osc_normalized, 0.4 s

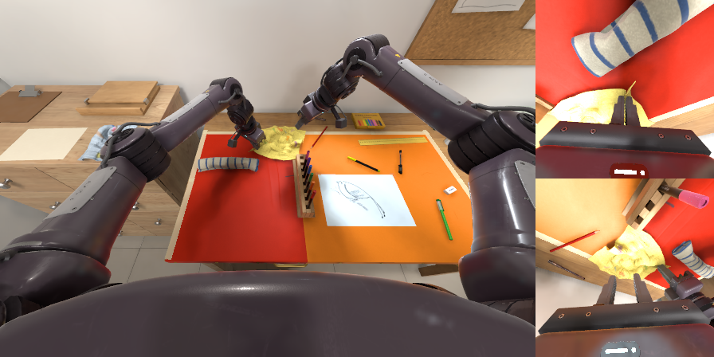R 655 -127 905, 34 28 -90, -64 77 0, 30. L 663 48 781, 22 -18 -96, 64 77 0, 2. Base. Head 0 56. Camera 128 -1 1334, 56 0 -83, 0 -100 0

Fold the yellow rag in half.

[0.019, 0.131, -0.031, -0.059, 0.073, -0.037, 0.45, 0.024, 0.260, 0.003, -0.020, -0.021, 0.000, 1.00, 0.000, 0.000, 0.000, 0.000, 0.000]
